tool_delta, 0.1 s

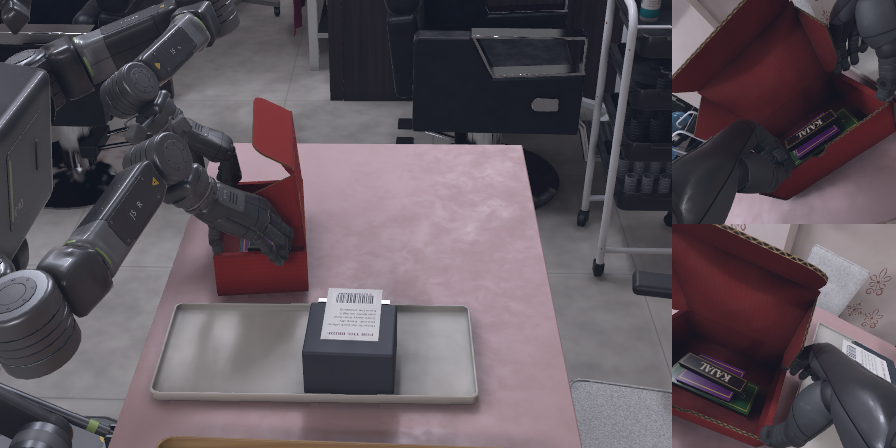R -152 817 1224, -1 96 29, 100 1 0, 77, tips 15 1 124, 20 92 125, 4 93 125, -12 94 122, -27 94 107. L -214 822 1379, 8 100 0, -100 8 -3, 0, tips 14 -48 123, 22 -52 125, 4 -52 125, -12 -47 122, -28 -49 109. Base. Camera 908, -1 54 84, 100 3 0

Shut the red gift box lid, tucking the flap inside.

R496500513502500500501t500500500i501500500m500500500r500500500l500501500 L499502509498500500500t507465478i498521489m501512495r500500500l500500500 B500500500
